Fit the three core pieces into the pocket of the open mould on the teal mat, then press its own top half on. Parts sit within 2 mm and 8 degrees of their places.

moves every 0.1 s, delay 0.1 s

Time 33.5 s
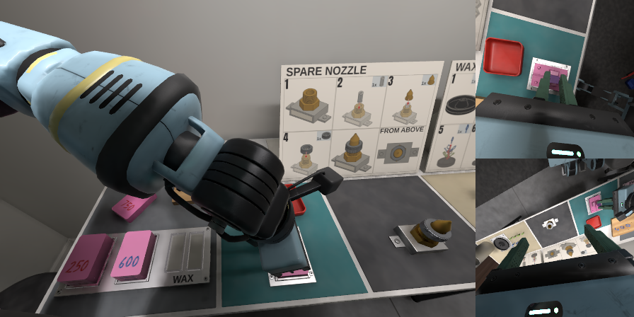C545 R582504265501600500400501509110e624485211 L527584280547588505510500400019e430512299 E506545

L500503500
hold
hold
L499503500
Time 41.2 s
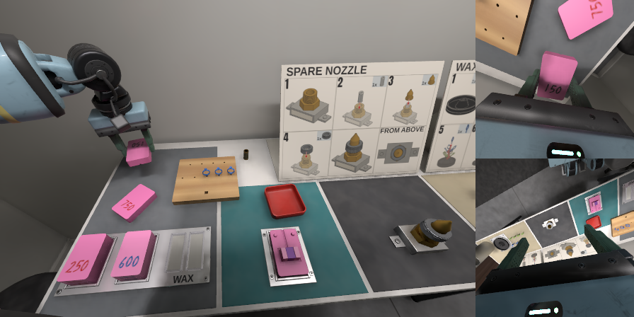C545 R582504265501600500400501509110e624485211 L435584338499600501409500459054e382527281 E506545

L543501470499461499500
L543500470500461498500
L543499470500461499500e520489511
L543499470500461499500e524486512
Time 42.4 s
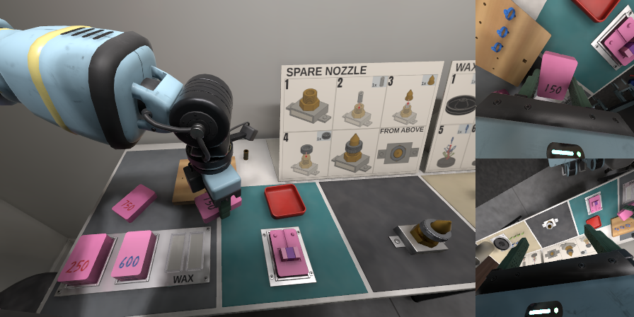C545 R582504265501600500400501509110e624485211 L492584299500600500557500418054e417511295 E506545

L543500470500461499500e548485498
L543499470500462499500e549485494
L542500470499462499500e549486491
L539500472499464499500
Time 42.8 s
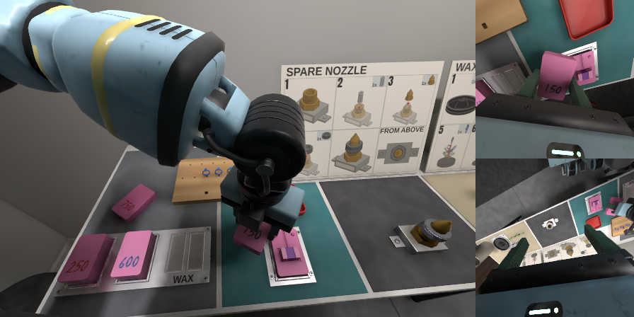C545 R582504265501600500400501509110e624485211 L511583286500600501593501463054e438503295 E506545

L534501476500469499500
L523505484500479499500
L511509492500490499500
L503507498500497500500
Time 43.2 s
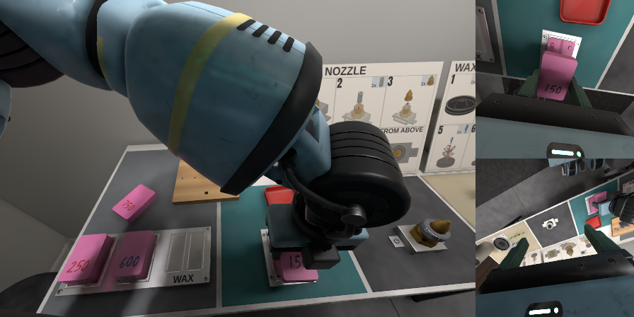C545 R582504265501600500400501509110e624485211 L525585276500600500600500507054e455500291 E506545

hold
hold
hold
L499502505
L498505510
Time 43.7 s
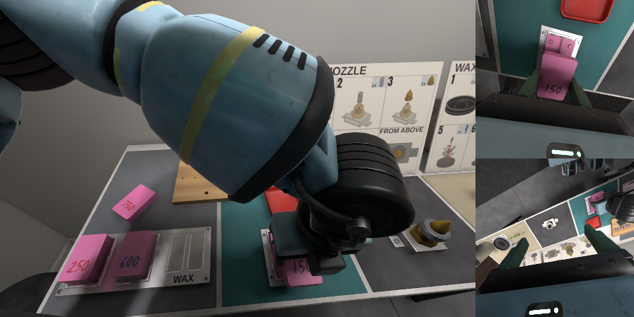C545 R582504265501600500400501509110e624485211 L526587275500600500600500509054e457501291 E506545

L498507513
L499508513
L499508509
L500507505
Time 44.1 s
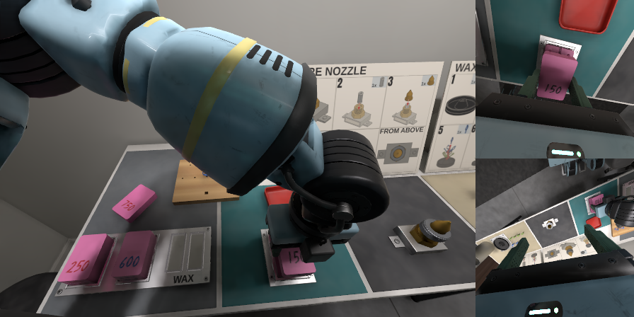C545 R582504265501600500400501509110e624485211 L526590280500600500600500509055e456503292 E506545

L500507501500500499500
L500508500
L500508500
L500507500
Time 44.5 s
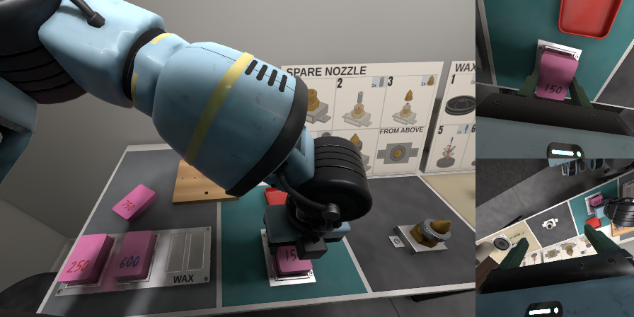C545 R582504265501600500400501509110e624485211 L525593282501600500600499509057e456505293 E506545

hold
hold
L500502500500500500490
L500503500
L500505500
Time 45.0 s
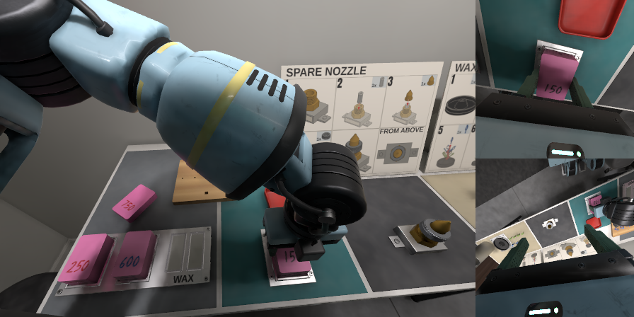C545 R582504265501600500400501509110e624485211 L525595282501600500600499509057e456506294 E506545

L500506500
L500507500
L500508500
L500505500
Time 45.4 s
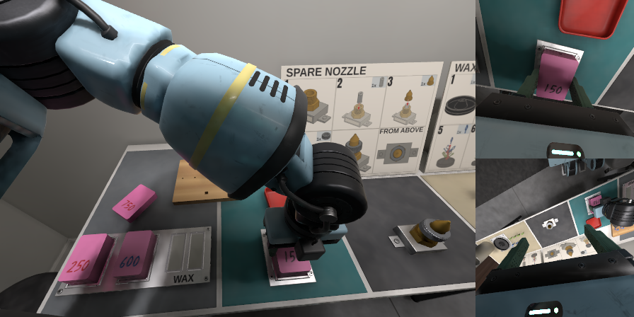C545 R582504265501600501400501509110e624486211 L526595282500600499600500509058e457507294 E506545

L500502500
L500500500
L500497500
hold
hold
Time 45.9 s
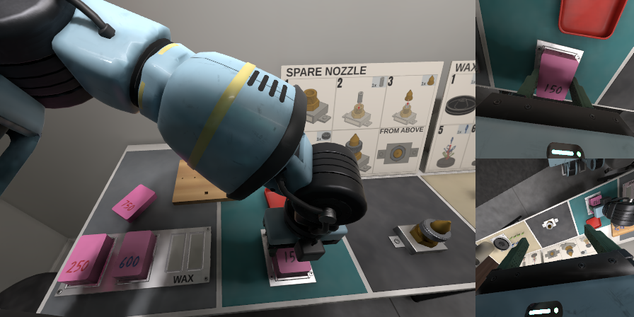C545 R582504265501600500400501509110e624485211 L525595281500600500600500509058e456506294 E506545

hold
L500500500
L500502500
L500503500
L500503500
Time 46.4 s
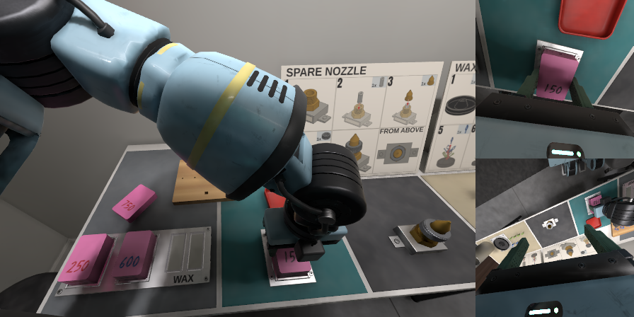C545 R582504265501600501400501509110e624485211 L525595282501600500600499509058e457506294 E506545

hold
hold
L500503500501500500516
hold
hold
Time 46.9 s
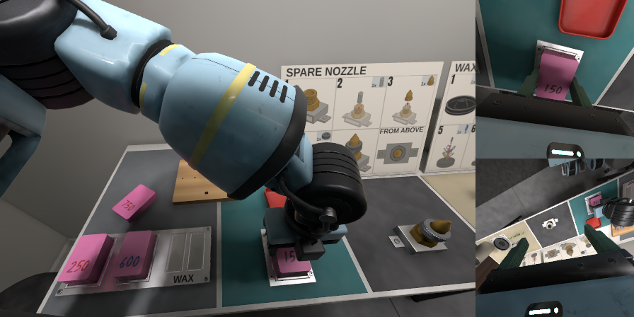C545 R582504265501600500400501509110e624485211 L526595282500600499600500509058e457506294 E506545

hold
L500496500500500500504
L500490500
L500481500500500500508
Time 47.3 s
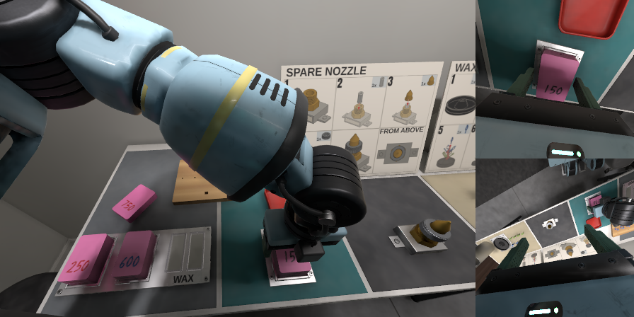C545 R582504265501600500400501509110e624485211 L525595281500600500600500509078e457506294 E506545

L499471500
L494464501500500500508
L487463502
L480464504500500500508e470488498
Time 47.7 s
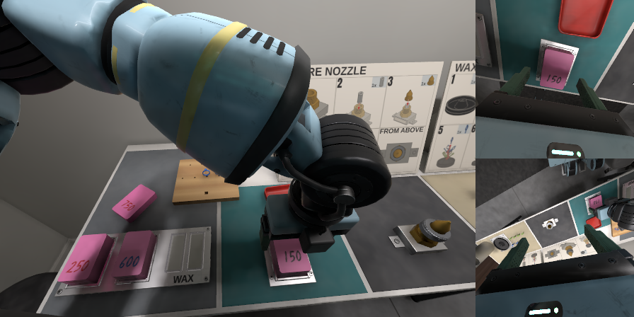C545 R582504265501600500400501509110e624485211 L524584282500600500600500509094e453501292 E506545

L472465505e463499504
L468468505500500500506e460500503
L469470506e463498499
L474475505e471500499
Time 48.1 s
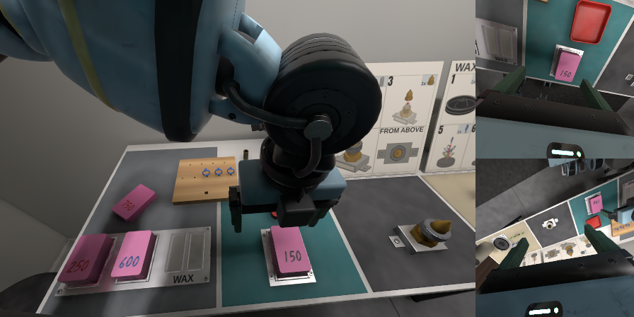C545 R582504265501600500400501509110e624485211 L513568283501600500600499509108e437498292 E506545

L482483503
L491492502
L497497501
hold
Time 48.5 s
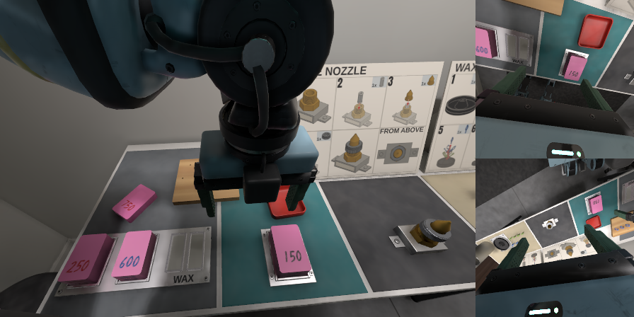C545 R582504265501600501400501509110e624485211 L505560285501600500600499509108e428498291 E506545

L500500500
hold
hold
hold
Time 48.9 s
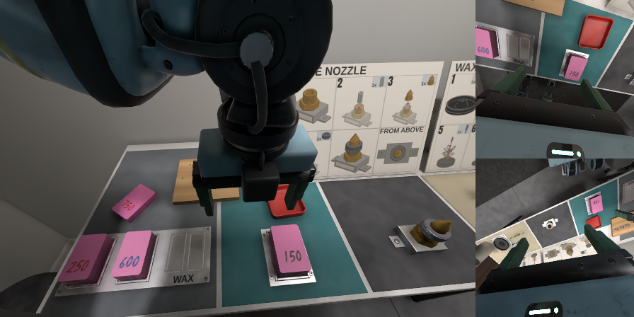C545 R582504265501600500400501509110e624485211 L505560285500600500600500509108e428498291 E506545

hold
hold
hold
hold
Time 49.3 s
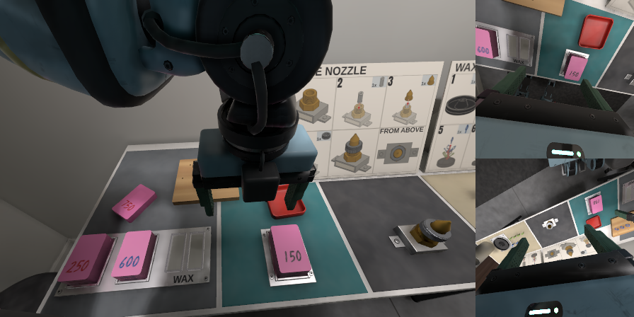C545 R582504265501600500400501509110e624485211 L505560285500600500600500509108e428498291 E506545

done
